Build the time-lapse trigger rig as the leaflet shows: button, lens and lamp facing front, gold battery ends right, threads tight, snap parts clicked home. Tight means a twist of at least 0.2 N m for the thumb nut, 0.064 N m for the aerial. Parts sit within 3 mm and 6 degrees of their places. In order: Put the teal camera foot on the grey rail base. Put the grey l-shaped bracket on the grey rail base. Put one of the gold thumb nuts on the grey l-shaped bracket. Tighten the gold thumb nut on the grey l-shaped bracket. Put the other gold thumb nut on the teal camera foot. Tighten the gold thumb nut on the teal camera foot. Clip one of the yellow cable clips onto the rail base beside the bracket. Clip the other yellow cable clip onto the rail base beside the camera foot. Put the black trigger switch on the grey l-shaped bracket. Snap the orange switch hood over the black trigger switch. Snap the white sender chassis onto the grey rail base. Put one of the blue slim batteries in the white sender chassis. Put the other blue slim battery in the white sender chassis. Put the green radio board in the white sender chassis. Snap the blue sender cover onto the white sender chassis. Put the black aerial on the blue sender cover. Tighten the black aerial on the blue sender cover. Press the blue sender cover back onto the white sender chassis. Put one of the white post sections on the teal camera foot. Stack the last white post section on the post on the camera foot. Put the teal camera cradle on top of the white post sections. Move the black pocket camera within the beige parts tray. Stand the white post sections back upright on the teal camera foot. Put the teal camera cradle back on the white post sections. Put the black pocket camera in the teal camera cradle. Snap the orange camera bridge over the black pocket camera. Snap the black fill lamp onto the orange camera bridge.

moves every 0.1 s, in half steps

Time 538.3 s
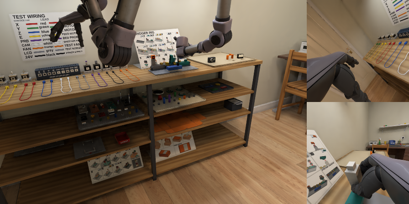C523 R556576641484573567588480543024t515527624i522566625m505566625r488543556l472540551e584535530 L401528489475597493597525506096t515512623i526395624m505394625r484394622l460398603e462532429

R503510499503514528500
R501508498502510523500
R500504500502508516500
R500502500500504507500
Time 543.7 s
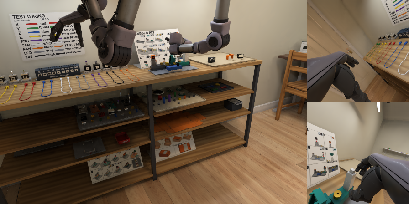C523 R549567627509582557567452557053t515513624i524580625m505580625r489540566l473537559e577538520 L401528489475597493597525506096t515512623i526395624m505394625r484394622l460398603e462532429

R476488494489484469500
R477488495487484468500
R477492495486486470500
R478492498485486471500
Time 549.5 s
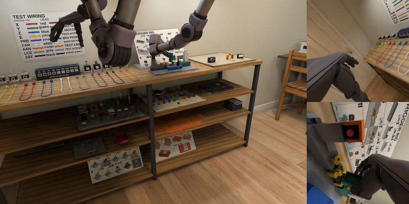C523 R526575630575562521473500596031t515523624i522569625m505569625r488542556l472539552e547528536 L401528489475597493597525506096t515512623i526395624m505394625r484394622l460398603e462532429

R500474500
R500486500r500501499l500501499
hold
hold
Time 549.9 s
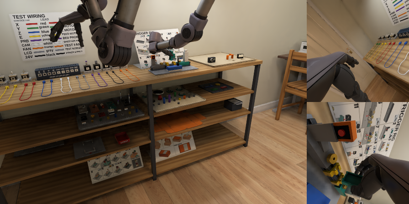C523 R526573630576562521473500596031t515523624i522569625m505569625r488543556l472540551e547528535 L401528489475597493597525506096t515512623i526395624m505394625r484394622l460398603e462532429

R503490502498500506500
R509480504496500514500
R515470507493500522500
R517464506490500527500
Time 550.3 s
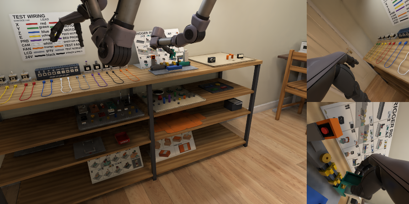C523 R528569631569569519473500596031t515523624i522569625m505569625r488543555l472540551e550530534 L401528489475597493597525506096t515512623i526395624m505394625r484394622l460398603e462532429

R517460506490500530500
R521458509489500531500
R523464508489500531500
R527468510489498531500
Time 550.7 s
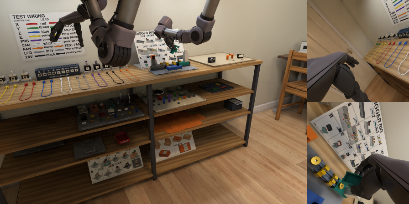C523 R532561632549586513472501596031t515523624i522569625m505569625r488543555l472540551e559531537 L401528489476597493597525506096t515512623i526395624m505394625r484394622l460398603e462532429

R531476511489498531500
R536478514489500531500
R538482515489500531500
R538484515488498533500
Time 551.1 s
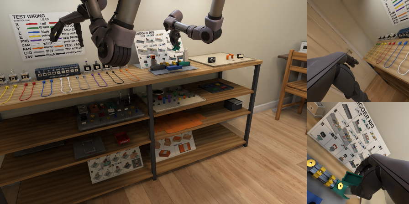C523 R538557635527596506470502595031t515523624i522569625m505569625r488543555l472540551e574531542 L401528489475597493597525506096t515512623i526395624m505394625r484394622l460398603e462532429

R538486515488498533500
R538484515489500531500
R536484514489500531500
R538486515490498534500
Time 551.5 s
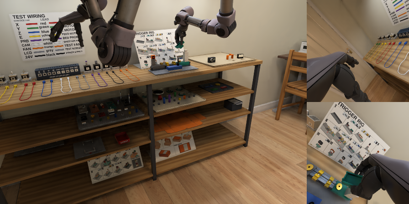C523 R545554637505600499469503595031t515523624i522569625m505569625r488543555l472540551e595525550 L401528489476597493597525506096t515512623i526395624m505394625r484394622l460398603e462532429

R538488515490498534500
R541486514490498534500
R539486513490500534500
R538490515490500534500
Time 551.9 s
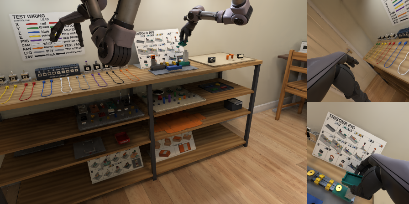C523 R552551640481598491467502594031t515523624i522569625m505569625r488543555l472540551e618510555 L401528489476597493597525506096t515512623i526395624m505394625r484394622l460398603e462532429

R533500515490500534500
R530510512491500532500
R525524509491500532500
R519534508492500531500
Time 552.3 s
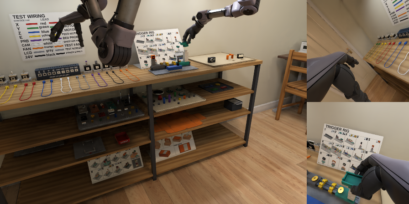C523 R557554642459590485466500594031t515523624i522569625m505569625r488543555l472540551e629497558 L401528489475597493597525506096t515512623i526395624m505394625r484394622l460398603e462532429

R513530506495500523500
R508522505496500517500
R503510502
R502504501
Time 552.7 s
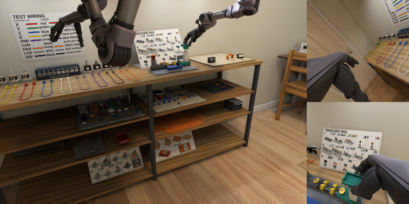C523 R558558642450585482466499594031t515523624i522569625m505569625r488543555l472540551e629498558 L401528489475597493597525506096t515512623i526395624m505394625r484394622l460398603e462532429

hold
hold
R497504501
R497506501
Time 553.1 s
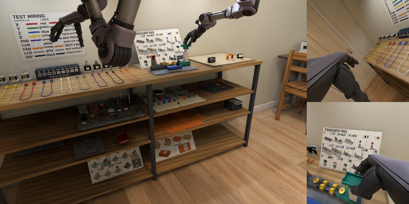C523 R558559642450585482466499594031t515523624i522569625m505569625r488543555l472540551e628499557 L401528489475597493597525506096t515512623i526395624m505394625r484394622l460398603e462532429

R498508499
R500508500
R500508500
R500508500
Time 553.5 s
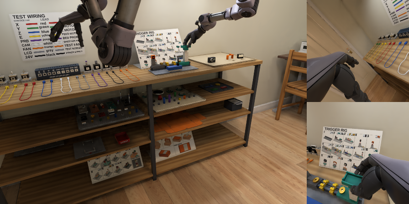C523 R558560642450585482466499594031t515523624i522569625m505569625r488543555l472540551e627500557 L401528489475597493597525506096t515512623i526395624m505394625r484394622l460398603e462532429

hold
Rt504530489m500485495
hold
hold
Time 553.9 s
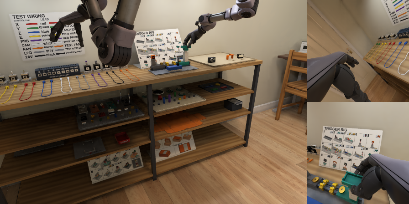C523 R558561642450585483466499594031t515524624i522570625m505569625r488543555l472540551e627501557 L401528489475597493597525506096t515512623i526395624m505394625r484394622l460398603e462532429

R500506500
R500512500
R500514500
R500512500
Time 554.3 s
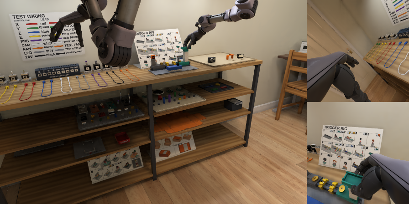C523 R558563642450585482466499594031t515524624i522570625m505569625r488543555l472540551e626502556 L401528489475597493597525506096t515512623i526395624m505394625r484394622l460398603e462532429

R500508500
hold
R500502500
hold
Rt503523494i499487497m500488497
R500500500t501508499i500496499m500496499
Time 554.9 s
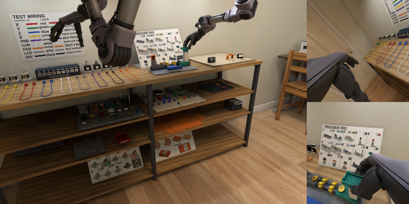C523 R558563643450585483466499594031t515523624i522570625m505569626r488543555l472540551e625503556 L401528489475597493597525506096t515512623i526395624m505394625r484394622l460398603e462532429

Rt499500500i500501500m500501500
Rt500500499
Ri500501500m500501500
Rt500500499i500501500m500501500
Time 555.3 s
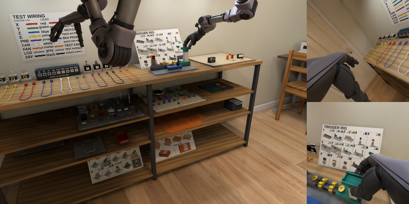C523 R558563642450585483466499594035t515521623i523571626m505571626r488543555l472540551e625503556 L401528489475597493597525506096t515512623i526395624m505394625r484394622l460398603e462532429

Rt500498500i500503500m500503500
Rt500494501i501506500m500507500r500499503l500499502
Rt500493501i501507500m500507500r500497506l500499504
Rt500495501r500497506l500499504
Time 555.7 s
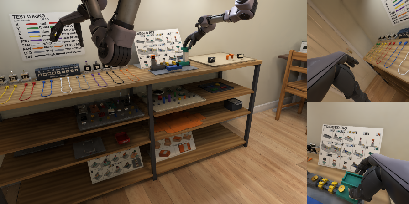C523 R558563642450585483466499594048t515515624i523578626m505578626r488541560l473539553e625503556 L401528489475597493597525506096t515512623i526395624m505394625r484394622l460398603e462532429

Rt500498500i500502500r500498506l500499505
Rr500500505l500499504
Rl500499504
hold
hold
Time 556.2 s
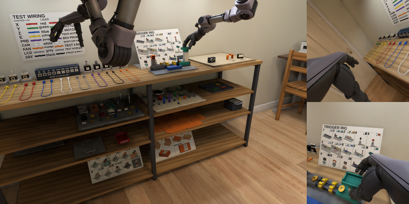C523 R558563642450585483466499594050t515514624i523579626m505579626r489540565l473538559e625503556 L401528489475597493597525506096t515512623i526395624m505394625r484394622l460398603e462532429

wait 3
R500496500
R500480500
R500462500501498498500
R501450498502496497500
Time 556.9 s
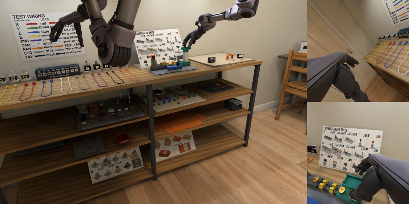C523 R558559643451585483465499594050t515514624i523579626m505579626r489540566l473538559e627500557 L401528489475597493597525506096t515512623i526395624m505394625r484394622l460398603e462532429

R498448492505494496500
R491462480510486492500
R487484472516480486500
R487494468517476485500
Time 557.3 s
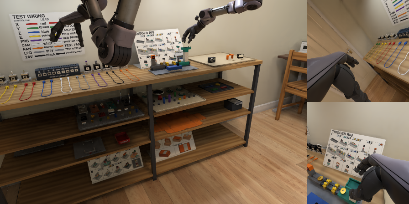C523 R557552639458590485456495590050t515514624i523579626m505579626r489540566l473538559e633491558 L401528489475597493597525506096t515512623i526395624m505394625r484394622l460398603e462532429

R487494468518474483500
R487494468516472482500
R486496467516472482500
R486494467515472481500
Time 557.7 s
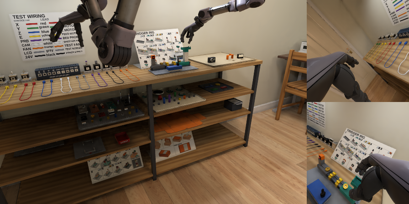C523 R554551632473596490439491579050t515514624i523579626m505579626r489540566l473538559e635488558 L401528489475597493597525506096t515512623i526395624m505394625r484394622l460398603e462532429

R487494465515472481500
R486494467513472480500
R486496467510472480500
R486496470509472482500
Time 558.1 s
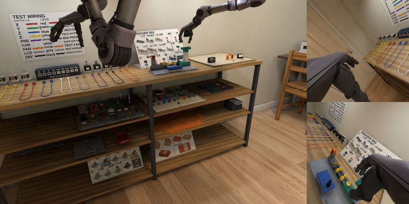C523 R552550625488599496423494563050t515514624i523579626m505579626r489540566l473538559e636488558 L401528489475597493597525506096t515512623i526395624m505394625r484394622l460398603e462532429

R488496471509474482500
R491496477505480484500
R492498483502486489500
hold
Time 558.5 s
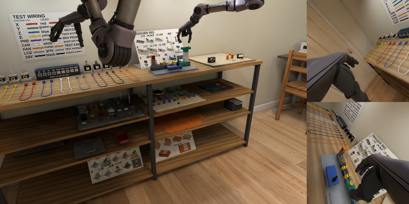C523 R550549621500600500414500551050t515514624i523579626m505579626r489540566l473538559e634491557 L401528489475597493597525506096t515512623i526395624m505394625r484394622l460398603e462532429

R499500497501498498500
hold
R500500500
hold
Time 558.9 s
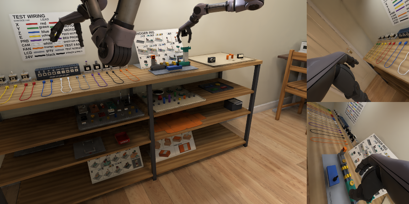C523 R550549620501600500413500550050t515514624i523579626m505579626r489540566l473538559e634491557 L401528489475597493597525506096t515512623i526395624m505394625r484394622l460398603e462532429

B498497502
B494493504
B490487507
B486482510
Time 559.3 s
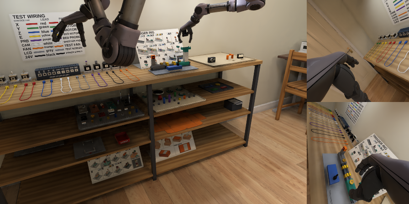C523 R552549621500600500413500549050t515514624i523579626m505579626r489540566l473538559e636491558 L405528487475597493597525507096t515512623i526395624m505394625r484394622l460398603e466532428

B482476514
B479472516
B475467519
B472463521
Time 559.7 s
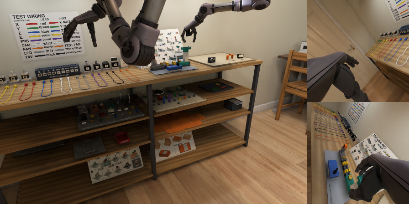C523 R560549623500600500410500544050t515514624i523579626m505579626r489540566l473538559e646491564 L419528482476597491596525512096t515512623i526395624m505394625r484394622l460398603e482532427

B469459524
B467456526
B465452528
B463449529
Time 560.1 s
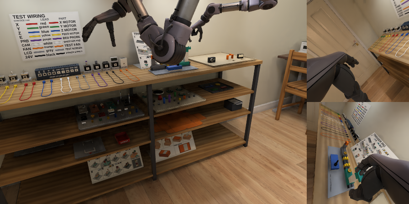C523 R571549627501600500407501537050t515514624i523579626m505579626r489540566l473538559e661491575 L442528476477597490595525520096t515512623i526395624m505394625r484394622l460398603e508532425

B460446531
B458443533
B457441534
B457440534
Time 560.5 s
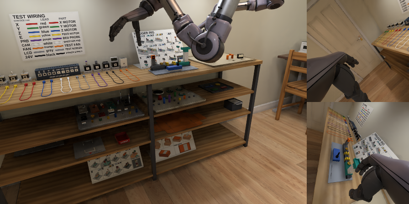C523 R585549634501600500404501528050t515514624i523579626m505579626r489540566l473538559e679492590 L471528470478597487592525529096t515512623i526395624m505394625r484394622l460398603e541532426

B456440534
B455439535
B456441534
B457441534
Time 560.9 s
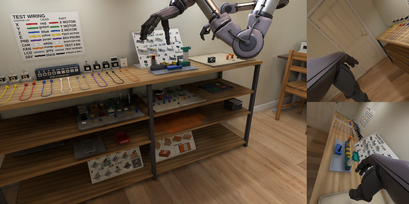C523 R598549642501600500402500518050t515514624i523579626m505579626r489540566l473538559e697491608 L502528468479597485589525538096t515512623i526395624m505394625r484394622l460398603e576532431

B458442533
B458443533
B460446531
B462448530
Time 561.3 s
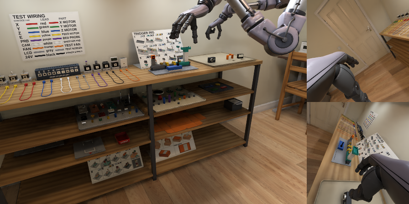C523 R610549650501600500400501508050t515514624i523579626m505579626r489540566l473538559e711491627 L531528468481597483585525547096t515512623i526395624m505394625r484394622l460398603e608532439

B464451528
B466455526
B470460523
B473463521
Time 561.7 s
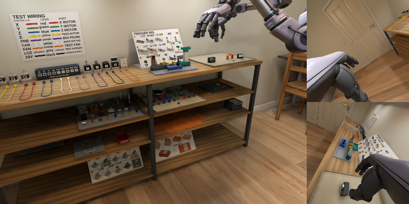C523 R619549658500600500400500501050t515514624i523579626m505579626r489540566l473538559e722491643 L553528470482597482581525553096t515512623i526395624m505394625r484394622l460398603e634532447

B476467519
B479473516
B482478513
B486483510
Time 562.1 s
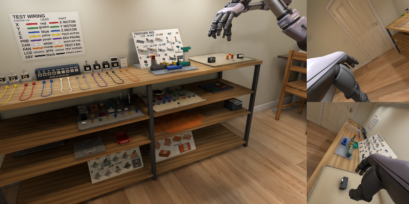C523 R624549663500600500400501496050t515514624i523579626m505579626r489540566l473538559e728491653 L567528472483597481579525556096t515512623i526395624m505394625r484394622l460398603e650532454

B491488507
B495492505
hold
hold
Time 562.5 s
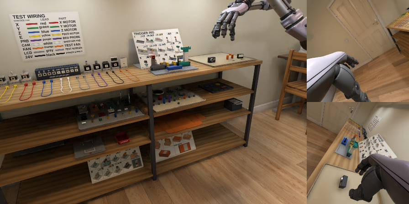C523 R625549664500600500400500495050t515514624i523579626m505579626r489540566l473538559e729491657 L570528473483597481578525557096t515512623i526395624m505394625r484394622l460398603e654532456

hold
hold
hold
Rm500499499
Rt500496501i501506501m500491496
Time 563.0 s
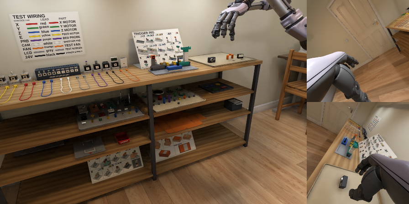C523 R625549664500600500400500495050t515514624i523579626m505579626r489540566l473538559e729491657 L570528473483597481578525557096t515512623i526395624m505394625r484394622l460398603e654532456

Rt500486501i501515501m500474482
Rt500479500i502519500m500467463
Rt500479498i502519498m500476458
Rm500492473
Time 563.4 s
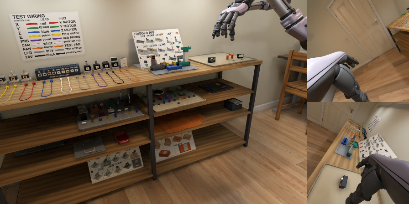C523 R625549664500600500400500495064t515494625i525600626m505545589r489540566l473538559e729491657 L570528473483597481578525557096t515512623i526395624m505394625r484394622l460398603e654532456

Rm500498489
Rm500500494
hold
R497506501t501502501i500497501
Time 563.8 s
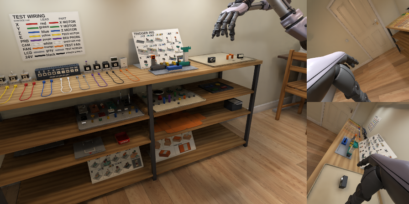C523 R625549664500600500400500495071t515488623i526605625m505544575r489540566l473538559e729491657 L570528473483597481578525557096t515512623i526395624m505394625r484394622l460398603e654532456

R492522502500496500500t500505501i499494501
R484540502500494500500t500509501i499491501
R475562503500490500500t500511501i499490500
R469576504500488500500t500510501i499496500
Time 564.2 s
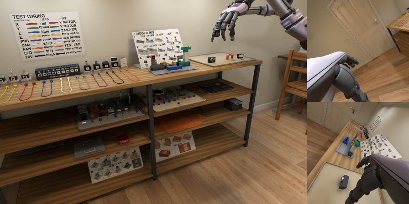C523 R622557665500600500400500491058t515496624i525595626m505544574r489540566l473538559e724506649 L570528473483597481578525557096t515512623i526395624m505394625r484394622l460398603e654532456

R466584502500486500500t500506500i500496500
R465586503502486501500t500500501i500493500m500500499
R467582503502488501500t500491498i500501500m500499500
R473568501501490498500t500495499i500500499m500500501
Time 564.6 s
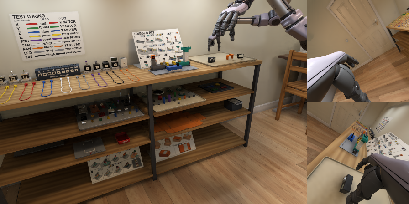C523 R614575666500600500402500481052t515499626i524589626m505543574r489540566l473538559e710520637 L570528473483597481578525557096t515512623i526395624m505394625r484394622l460398603e654532456

R482552502501494498500t500499499i500501500m500500501
R490534501502496501500t500502499
Rt500503499
R500504500t500504500
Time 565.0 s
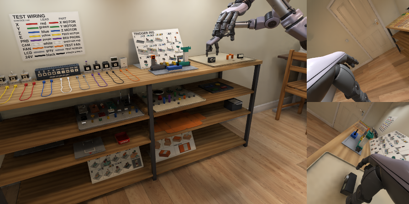C523 R612583666500600500403500477053t515499624i524590626m505543575r489540566l473538559e703522633 L570528473483597481578525557096t515512623i526395624m505394625r484394622l460398603e654532456

Rt500513501i499486500m500500498r500500499l500500499
Rt500502500i500500499m500500499r500500501l500499500
Ri500503500
Rm500500501r500500501l500500501
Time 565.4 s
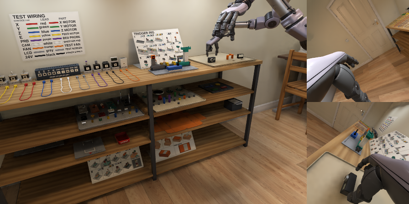C523 R612583666500600500403500477046t515505624i524588626m505543574r489540566l473537559e703522633 L570528473483597481578525557096t515512623i526395624m505394625r484394622l460398603e654532456

hold
R500514500500498500500
R500530500500496500500
R500536500
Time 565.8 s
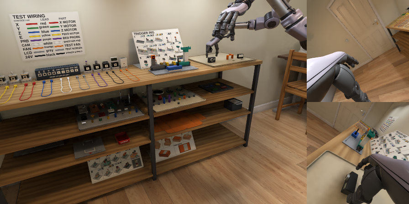C523 R612586666500600500403500476049t515503624i524590626m505543574r489540566l473538560e702523632 L570528473483597481578525557096t515512623i526395624m505394625r484394622l460398603e654532456

R500532500
R498520499
hold
R502502501
